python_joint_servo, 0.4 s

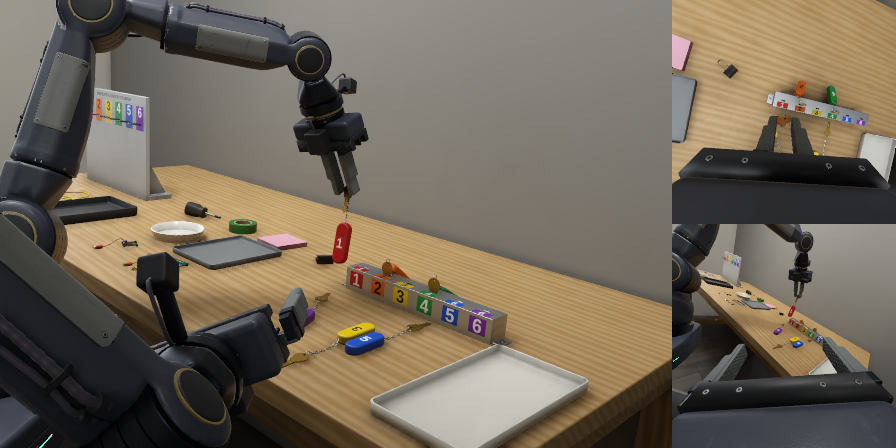R joints 8 33 2 101 64 81 21, 450 -47 151, -8 99 -7, 90 10 43, 110. L joints 19 8 -2 82 -27 62 46, 465 489 185, 29 24 -93, 87 -47 15, 20. Torso joints 373. Camera 626 -637 405, -15 96 -24, 98 17 6
right.servo_j([0.142, 0.581, 0.030, 1.764, 1.121, 1.406, 0.372])
right.gripper.move(0.110)
left.servo_j([0.338, 0.146, -0.027, 1.429, -0.469, 1.080, 0.800])
left.gripper.move(0.020)
torso.move(0.373)

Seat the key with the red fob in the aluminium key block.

right.servo_j([0.142, 0.580, 0.030, 1.765, 1.121, 1.406, 0.372])
left.servo_j([0.305, 0.279, -0.074, 1.428, -0.904, 0.752, 0.973])
left.gripper.move(0.000)
